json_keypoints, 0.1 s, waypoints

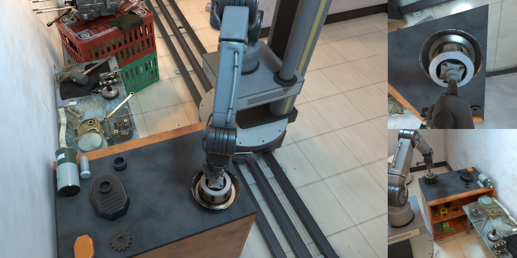R 356 459 170, 0 0 -100, 0 100 0, 0. Base. Camera 575 857 946, -22 -60 -77, -94 35 0
{"arm": {"points": [356.2, 459.4, 290.3, 356.1, 449.5, 170.3, 356.1, 469.5, 170.3]}, "base": [0.0, 0.0, 0.000]}

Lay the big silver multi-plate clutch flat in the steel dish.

{"arm": {"points": [356.1, 459.4, 288.3, 356.1, 429.4, 168.3, 356.1, 489.4, 168.3]}, "base": [0.1, 0.4, 0.000]}
